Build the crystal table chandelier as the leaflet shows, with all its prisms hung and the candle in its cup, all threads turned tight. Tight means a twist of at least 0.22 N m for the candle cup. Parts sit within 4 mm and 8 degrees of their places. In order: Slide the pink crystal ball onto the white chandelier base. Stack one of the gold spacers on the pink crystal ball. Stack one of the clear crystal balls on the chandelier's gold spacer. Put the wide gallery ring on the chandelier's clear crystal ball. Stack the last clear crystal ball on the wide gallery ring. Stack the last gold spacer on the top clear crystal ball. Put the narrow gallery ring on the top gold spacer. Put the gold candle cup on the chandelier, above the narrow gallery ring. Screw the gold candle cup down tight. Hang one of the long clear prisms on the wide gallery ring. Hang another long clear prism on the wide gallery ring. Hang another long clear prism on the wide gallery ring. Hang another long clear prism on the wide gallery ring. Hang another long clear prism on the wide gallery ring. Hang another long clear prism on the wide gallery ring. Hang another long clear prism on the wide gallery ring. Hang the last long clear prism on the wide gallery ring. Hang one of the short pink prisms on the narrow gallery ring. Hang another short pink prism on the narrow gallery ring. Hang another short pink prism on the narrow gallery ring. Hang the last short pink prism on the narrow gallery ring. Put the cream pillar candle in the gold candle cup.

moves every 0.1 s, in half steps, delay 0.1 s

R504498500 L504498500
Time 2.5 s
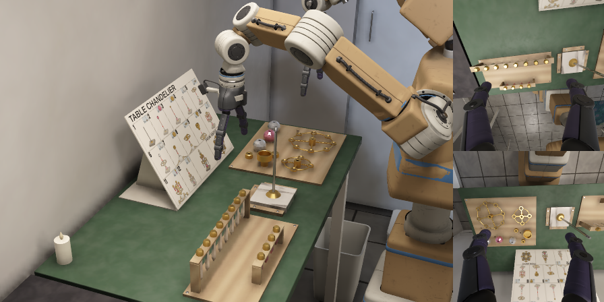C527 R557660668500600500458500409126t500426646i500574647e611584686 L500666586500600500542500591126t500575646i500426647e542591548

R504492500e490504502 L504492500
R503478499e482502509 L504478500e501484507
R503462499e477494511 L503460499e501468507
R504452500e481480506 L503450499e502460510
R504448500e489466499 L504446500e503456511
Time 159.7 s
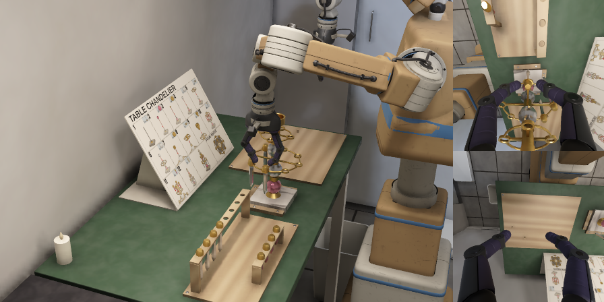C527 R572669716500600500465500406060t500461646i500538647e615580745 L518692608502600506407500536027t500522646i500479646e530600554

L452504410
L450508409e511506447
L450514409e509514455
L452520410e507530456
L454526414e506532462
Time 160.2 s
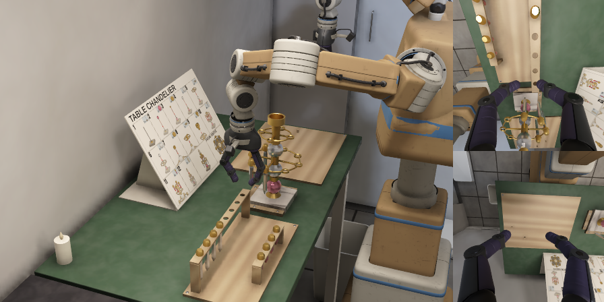C527 R572669716500600500465500406060t500461646i500538647e615580745 L505695584503600507407500536027t500522646i500478647e533604538

L455528416e503528477
L460526425e502526483
L471520442e499522493
L481512463e498514499
L493504483
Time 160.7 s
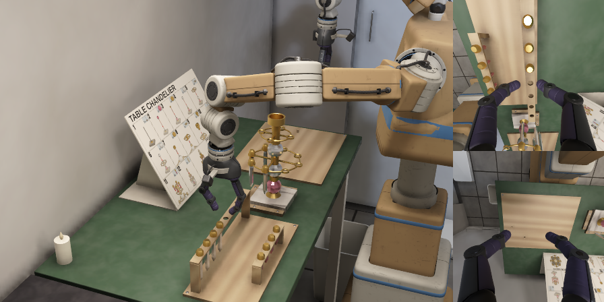C527 R572669716500600500465500406060t500461646i500538647e615580745 L494702565503600507407501536027t500522646i500478647e534610533

hold
hold
hold
hold
hold
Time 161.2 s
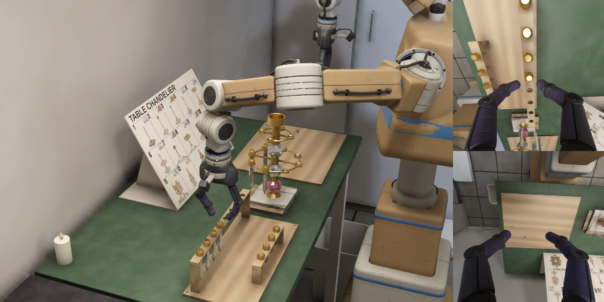C527 R572669716500600500465500406060t500461646i500538647e615580744 L493703564503600506407500536027t500522646i500478647e534610533

L504496502
L503496504
L503496504
L504496502
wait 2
L503512499
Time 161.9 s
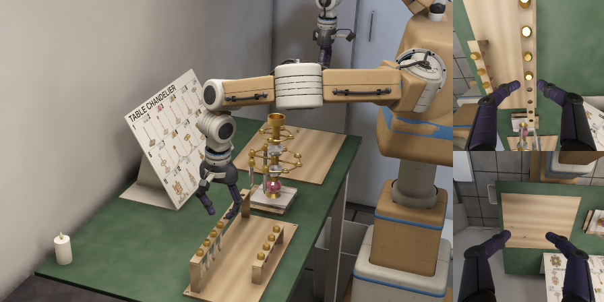C527 R572669716500600500465500406060t500461646i500538647e615580744 L493703564503600506407500536027t500522646i500478647e534610533

L503528499
L503534499e493532505
L503528499t500495501i500505500
L504516497t500491501
Lt500496500i500506500
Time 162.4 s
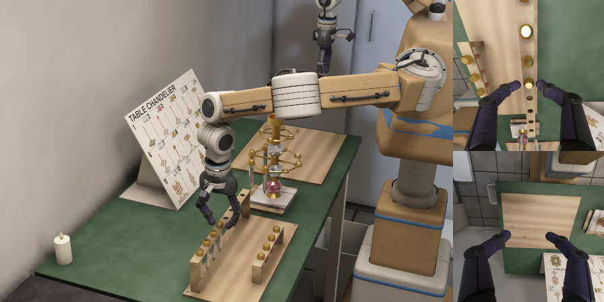C527 R572669716501600500465500406060t500461646i500538647e615580745 L493710564503600506407500536020t500518646i500481647e533616533

Lt500497500i500506500
Lt500498499i500503499
Lt500492498i500508497
L504494502t500491497i500509496
L504480502t500490496i500510496
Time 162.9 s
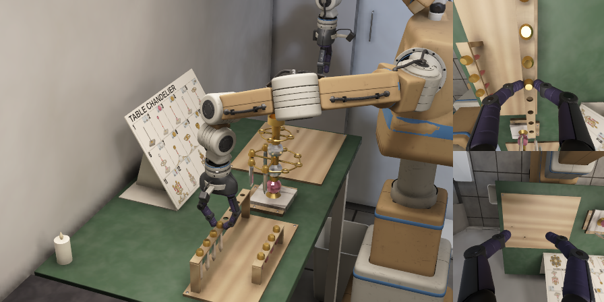C527 R572669716500600500465500406060t500461646i500538647e615580745 L493710564503600506407500536014t500515646i500485646e533616533

L504460502t500490496i500512495
L504432500t500490496i500513495
L502410501t500489496i500515494
L502398501i500516494
L506398505500498500500t500488495i500517492e508442511
